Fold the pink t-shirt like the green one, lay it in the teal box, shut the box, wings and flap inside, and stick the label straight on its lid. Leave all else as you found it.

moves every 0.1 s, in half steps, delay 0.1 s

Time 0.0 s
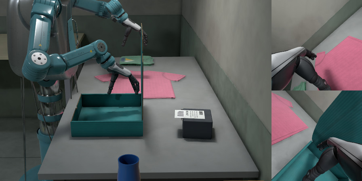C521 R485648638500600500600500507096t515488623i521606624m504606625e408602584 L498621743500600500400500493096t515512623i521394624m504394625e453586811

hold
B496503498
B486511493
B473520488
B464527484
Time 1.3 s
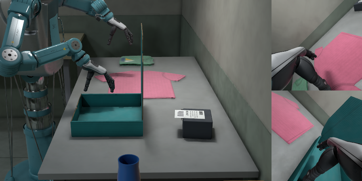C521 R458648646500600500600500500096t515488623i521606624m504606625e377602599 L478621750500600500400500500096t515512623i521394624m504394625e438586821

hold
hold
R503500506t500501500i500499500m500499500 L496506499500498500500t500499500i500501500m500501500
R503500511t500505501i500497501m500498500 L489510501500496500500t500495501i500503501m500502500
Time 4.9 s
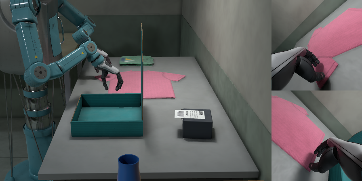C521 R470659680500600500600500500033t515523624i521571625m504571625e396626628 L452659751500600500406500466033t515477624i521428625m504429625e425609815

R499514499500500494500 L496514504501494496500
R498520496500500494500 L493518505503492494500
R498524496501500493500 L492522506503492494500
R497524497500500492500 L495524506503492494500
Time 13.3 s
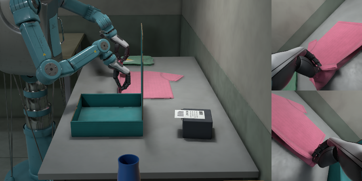C521 R481658680491600500600509500000t516544622i523555624m505555624e407624632 L479645752491600500400491500000t512456622i521446625m502445624e434593822

R503500500500500503500 L508502500501502501500
R506500500502500504500 L517504499500506503500e508490497
R511500499500500506500 L528508499500510506500
R514502499500500508500 L535512500500512508500
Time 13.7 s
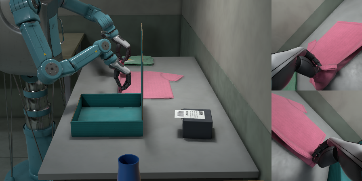C521 R482659680489599500599511500000t516544622i523555624m505555624e408624633 L481646752490599500401490503000t512456622i521446625m502445624e435592822

R516502501500500508500 L538512500500512508500
R514504499500500508500 L538514500500512506500
R513504501500500508500 L535516500500514506500
R513506501500500508500 L535518500499514507500
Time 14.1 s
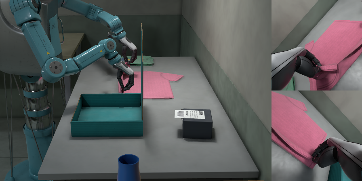C521 R485659680483599500599517500000t516545622i523555624m505555624e412623635 L489649752484599502402484512000t512456622i521446625m502445624e437591819

R513504501500500508500 L534518498499514507500
R511506499499500510500 L533518500502512507500
R511508499499500510500 L530520500502512507500
R511510499499500510500 L530524500502512507500
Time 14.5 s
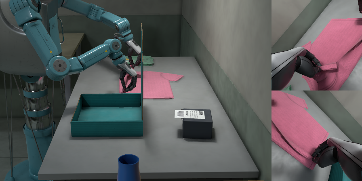C521 R487660680476597500597524500000t516545622i523555624m505555624e416621637 L496653752479598505405478521000t512456622i521446625m502445624e440590815

R511510499499500510500 L528526499503512506500
R508512500501500511500 L527528500503512506500
R508512500501500511500 L527530500502514507500
R510512501501500511500 L525530499502512507500
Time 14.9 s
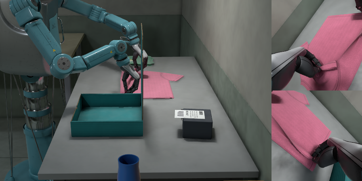C521 R489663680468595500595532500000t516545622i523555624m505555624e420620640 L502659752474596509408473529000t512456622i521446625m502445624e443591809

R508512500500500508500 L520524499502510504500
R506508500500500506500 L514518499500508503500
R501504501 L506510500
hold
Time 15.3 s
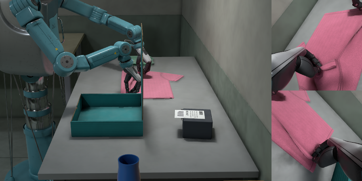C521 R490665680463593500593537500000t516545622i523555624m505555624e423619642 L506663752471595511412469536000t512456622i521446625m502445624e445592802

hold
hold
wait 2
R499500499500500497500t504528484i496480490 L500502500500500497500t507471485i498521489m502511495
R499500499500500492500t502516493i497487495m499495498 L500502500498500493500t505483492i498514493m502506497
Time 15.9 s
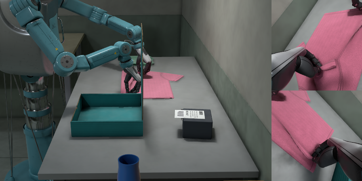C521 R490665680463593500593537500000t516545622i523555624m505555624e423618642 L506663752472595511412469535000t512456622i521446625m502445624e445592802

R500500500499500486500t500495500i498502499m499505500 L500502500497500489500t503504500i499498499m502496500
R499500501499500483500t500491502i498504501m499504501 L503504500495500487500t503508502i500497500m502498500e491502519
R501500501501500482500t500484502i499510500m500510501 L506506500494500486500t504515503i501491501m501492501
R507502501500500479500t500488502i499506501m500504501 L511506497494500483500t503512503i501493501m500496501
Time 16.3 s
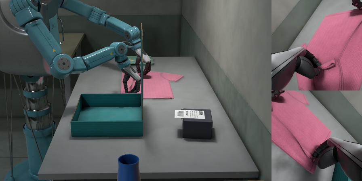C521 R490665680473596500596527500005t515539623i521558625m504559624e420620640 L506664752479597509409478536003t514461623i520443625m504442625e443593805

R511502502500500479500t500490501i500508501m500507501 L514506494492500482500t501510501i501491500m500492500
R514502502500500479500t500497500i500502500m500502500 L518504492492500482500t500501500i500499500m500499500
R517502502499500480500t500494500i500507500m500507500 L522504490495500485500t499504500i500495500m500494500
R520502502501500482500t500494500i500506500m500506500 L525502490495500487500t499506500i500494500m500493500
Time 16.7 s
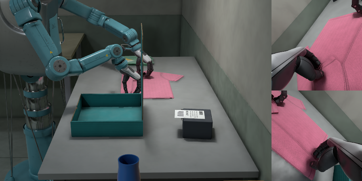C521 R494665680488599500599512500023t515528624i521566625m504565625e416622639 L510665751492600503407491537021t516471625i521435625m504436625e441595807

R524502503501500484500 L526502489494500489500
R526502502499500486500 L528502490495500490500
R527500503500504492500t500499500 L529498489
R526496504501508496500 L529494489500500497500
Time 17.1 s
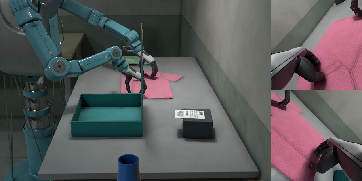C521 R499666681499600500600501500034t515522624i521571626m504571625e415623639 L516666748499600500407499537033t515477625i521429625m504429625e441597804

R526484504500512494500 L526482489498500496500
R522472506498516493500e515496513 L525470493497500492500
R515458511500518492500 L520454496497500492500
R512450514498518490500 L514448499497500492500e507478520
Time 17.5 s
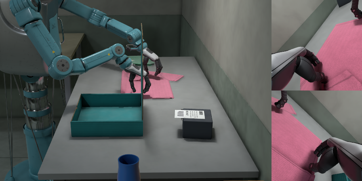C521 R504662682503600499599497490034t515522624i521571626m504571625e418622643 L522661746503600498407503537034t515477625i521429625m504429625e443595800

R510450512498518493500 L510446501497500492500
R508458510500514494500 L506454503
R504474504500508497500 L503474500500500497500
hold
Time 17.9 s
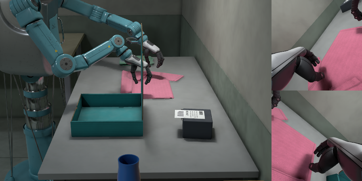C521 R506652684508600499597491479034t515522624i521571626m504571625e421622647 L524650746508600497407508537034t515477625i521429625m504429625e444591804

L500500500
hold
R499500501
R499500504 L496500502 B501500499
R496500507500498500500 L490500508500498500500 B503501496
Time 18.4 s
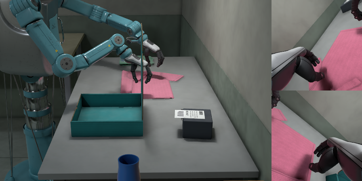C521 R506651684508600498597492478034t515522624i521571626m504571625e421622647 L524650746508600497408509537034t515477625i521429625m504429625e444591805

R493502510 L487502515500496500500 B506502493
R491502516500496500500 L482502519499496501500 B508502490
R490500520500494500500 L477500522499496501500 B509503487
R485500522500494500500 L473500524500494500500 B510503485
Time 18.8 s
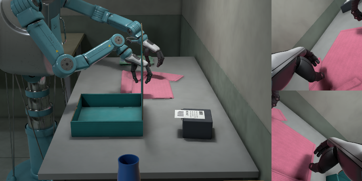C521 R507651684508600498597491478034t515522624i521571626m504571625e421622648 L524650746508600497408509537034t515477625i521429625m504429625e447591808

R483500525500494500500 L469500528500492500500 B512504483
R483500528500492500500 L466500531500492500500 B513504482
R482502529500492500500 L463502534501492501500 B514504481
R479500529500492500500 L463502534501492501500 B515505481
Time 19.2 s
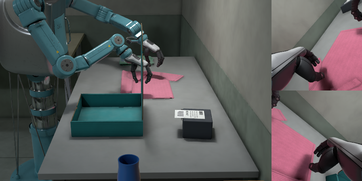C521 R507651684509600498597491478034t515522624i521571626m504571625e421623648 L524650746508600497407509537034t515477625i521429625m504429625e452593813

R479500529500492500500 L463500534500492500500 B515505480
R483500531499492501500 L463500534500492500500 B514504480
R483500528500492500500 L463500531499492501500e478494536 B513504481
R483500525500492500500 L466500528499492501500 B513504483
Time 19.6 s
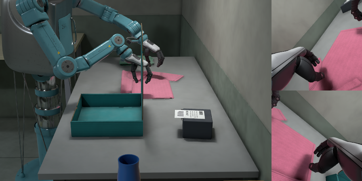C521 R507651684508600498597491478034t515522624i521571626m504571625e422625648 L524650746508600497407509537034t515477625i521429625m504429625e459593818

R483500525500492500500 L470500530500494500500 B512504484
R485500522500494500500 L474502525501494501500 B510503486
R489500517500496500500 L478500521 B508503488
R491500513500496500500 L481500515500496500500 B507502491
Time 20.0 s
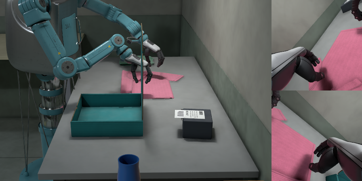C521 R507651684509600498597491478034t515522624i521571626m504571625e422625648 L525650746508600497407509537034t515477625i521429625m504429625e465593822

R493500510 L486500512 B505502494
R497500506 L495500506 B502501497
R497500503
hold
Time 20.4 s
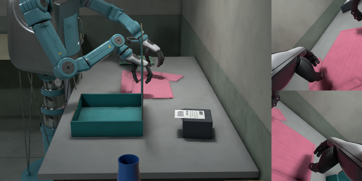C521 R507651684509600498597491478034t515522624i521571626m504571625e422626649 L524650746508600497408509537034t515477625i521429625m504429625e468593823

hold
hold
hold
hold
R514500499e517490494 L513500504
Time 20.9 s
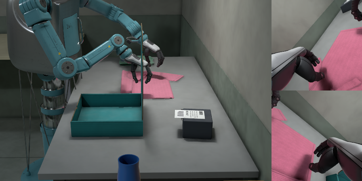C521 R507652684509600498597491478034t515522624i521571626m504571625e422626649 L524650746508600497407509537034t515477625i521429625m504429625e467593823

R531500501e534480490 L530502509501502501500
R548502501500500503500e544476499 L547502513500504503500
R559504500502500504500e546474512 L557504514500506503500
R564504498 L562506516501506501500
